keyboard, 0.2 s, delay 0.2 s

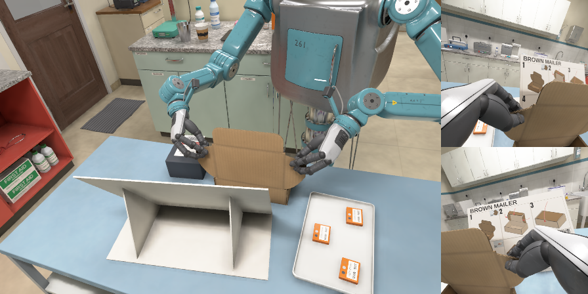R -103 510 631, 68 61 -40, -51 0 -86, 0, tips 15 38 124, 22 50 126, 4 53 124. L 136 509 548, -78 61 12, 15 0 99, 0, tips 15 -36 124, 22 -49 125, 4 -51 126. Base. Camera 676, -7 62 78, 99 11 0

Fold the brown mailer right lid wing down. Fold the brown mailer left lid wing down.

R> d2 w4 k1 e8 l1 L> w3 q8 j1
